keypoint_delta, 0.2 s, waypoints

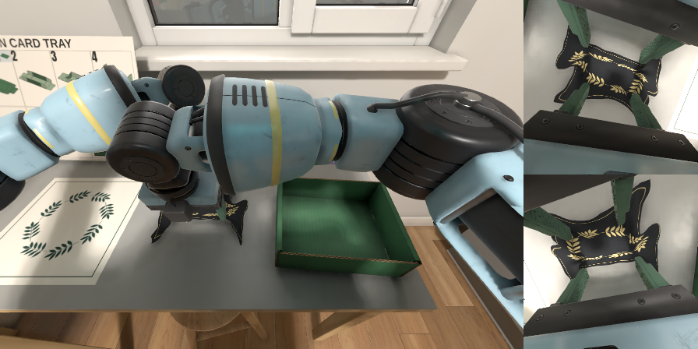R -126 342 221, 0 98 18, 100 0 2, 83. L -139 342 297, 2 96 -29, -100 1 -6, 74. Base. Head 0 46. Camera 1153, 0 72 70, 100 0 0

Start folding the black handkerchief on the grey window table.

R502507510509500504491500503 L501511516502494481502495486 B500500500
